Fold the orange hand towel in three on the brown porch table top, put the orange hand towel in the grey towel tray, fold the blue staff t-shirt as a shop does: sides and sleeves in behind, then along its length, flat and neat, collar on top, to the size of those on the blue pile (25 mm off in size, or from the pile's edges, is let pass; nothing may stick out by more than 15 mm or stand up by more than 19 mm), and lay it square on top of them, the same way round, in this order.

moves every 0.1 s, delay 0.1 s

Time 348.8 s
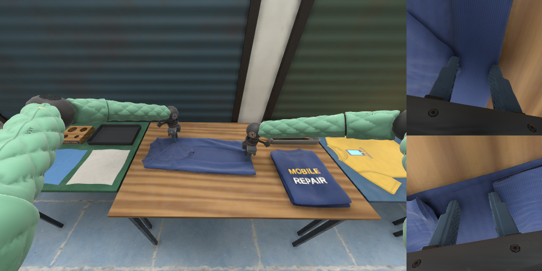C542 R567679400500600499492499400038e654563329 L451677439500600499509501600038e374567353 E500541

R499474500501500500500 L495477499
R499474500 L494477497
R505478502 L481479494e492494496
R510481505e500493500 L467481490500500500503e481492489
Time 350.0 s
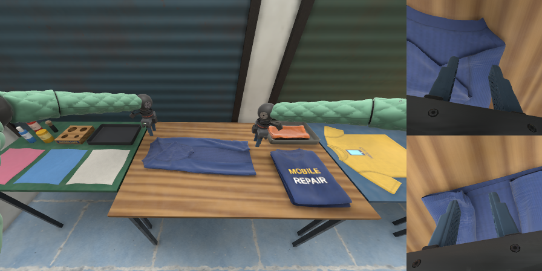C542 R579654406500600500492500400038e662552321 L417653429500600500509500600041e345553333 E500541

R507489502 L477488492
R502496500
hold
hold
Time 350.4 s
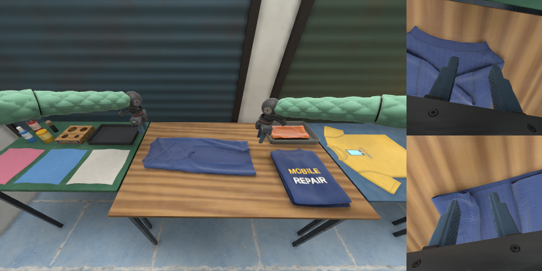C542 R582649408500600500492500400038e664551320 L407649426500600500509500600041e339551327 E500541

hold
hold
R500497497 L500497498
L501497498
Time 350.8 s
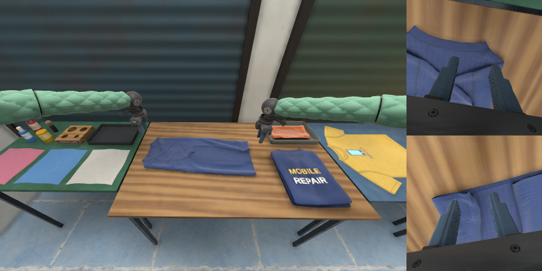C542 R582649408500600500492500400038e664551319 L407649426500600500509500600041e339551326 E500541

R501498499
hold
R500499499
hold
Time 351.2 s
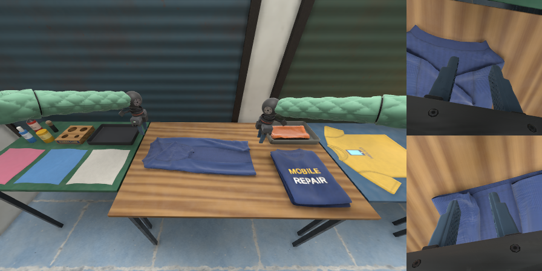C542 R583649408500600500492500400038e664551319 L407649426500600500509500600041e339551327 E500541

R494500496 L509499498500499500497
R483502493500499500500 L526502498
R476504490e485502517 L539504498500499500500e524505525
R475505490e485501517 L541505499500499500500e526503525
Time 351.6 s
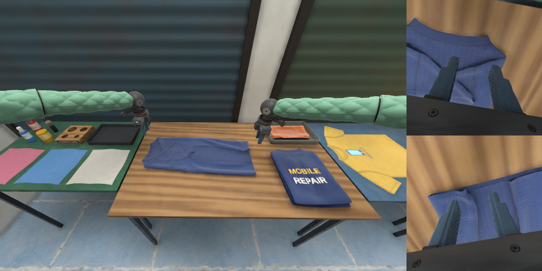C542 R577650406500600500493500400038e662551322 L415650426500600500508500600038e344551331 E500541

R474505489500499500497 L542504499500499500500e528505526
R473504489 L542504498500498500500e527508524
R473502490 L542502498500498500496e529505524
R473504489500499500500 L541505497500499500500e529508523
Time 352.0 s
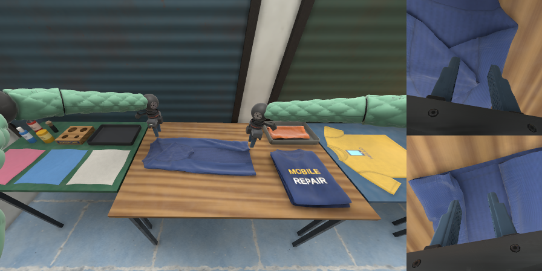C542 R567653402500600500494500400035e658551326 L431653426500600500506500600038e351553337 E500541

R475505489500499500496 L540504498500499500500e529509522
R473503490 L542502499501498500500e533507524
R474505489 L541506498500498500496e531509521
R473504489500499500500 L541505498500499499500e532511521
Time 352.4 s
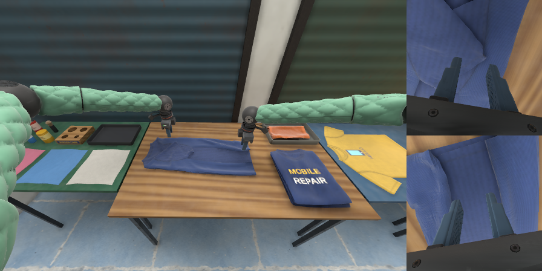C542 R554655397500600500495500400031e651552333 L452655425499600500503500600030e364553348 E500541

R474506490 L539506499500499499500e533511520
R475513490500499500500 L536512498e532513519
R476516490500499500497 L534516498
R476515491 L532516498501499500500
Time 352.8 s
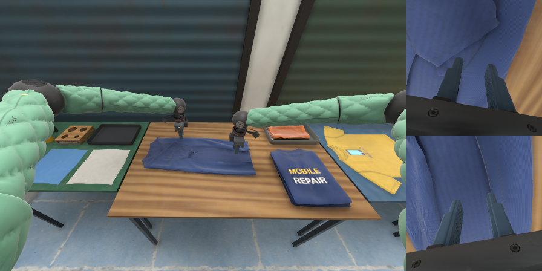C542 R543660393500600500497500400031e644555339 L469659425500600500502500600030e376556354 E500541

R476516491 L532517497501499500497
R475517490 L533516498e536517516
R475517490e477513516 L534516498
R476516491500499501500 L533516498500499500500
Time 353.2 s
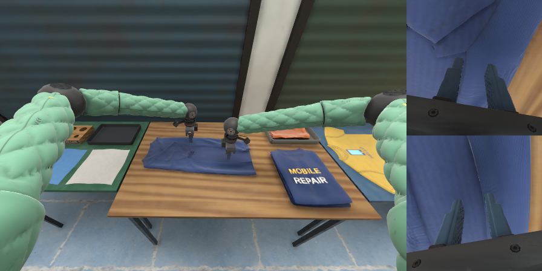C542 R534667390501600500497500400028e639559343 L482667424500600500501500600027e385560358 E500541

R481513492 L525513498
R491506495500500500497 L511506498
hold
hold
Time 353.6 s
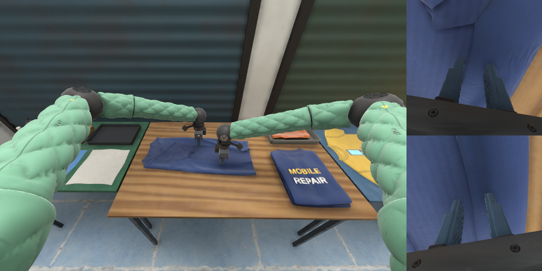C542 R526673387500600499498499400028e632563346 L492673424500600500500500600027e394564361 E500541

hold
hold
R500499500
hold
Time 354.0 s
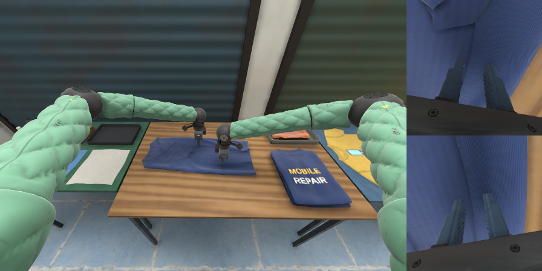C542 R526673387500600500498500400025e633563347 L492673424500600500500500600027e394564362 E500541

hold
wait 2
L499498499
L498498500
R498499500
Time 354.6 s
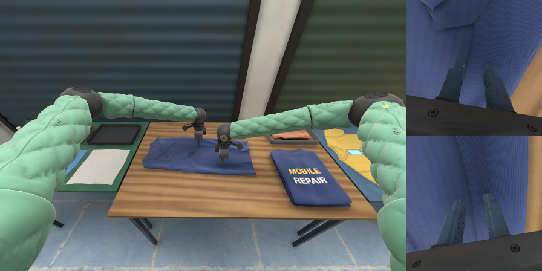C542 R526673387500600499498499400025e633563347 L492673424500600500500500600027e394564362 E500541

hold
hold
hold
R500509495 L499510499
